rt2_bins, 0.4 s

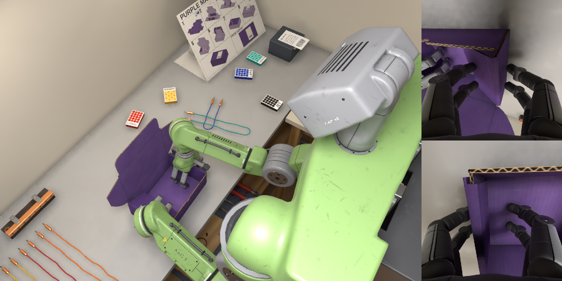R 489 -112 798, 0 -1 -100, -4 100 -1, 51, tips 19 -33 146, 18 34 147, -18 33 147, -18 -33 147. L 472 89 847, 36 -32 -88, 8 95 -31, 49, tips 18 32 147, 18 -34 147, -18 -32 146, -18 32 147. Base. Camera 1 453 2043, 33 -48 -81, -83 -56 0

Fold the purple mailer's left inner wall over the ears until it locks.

0 128 128 128 128 128 128 142 128 128 128 128 127 128 128 128 128 128 128 128 125 126 120 152 128 139 166 128 124 128 128 128 128 128 132 128 128 124 128 128 128 128
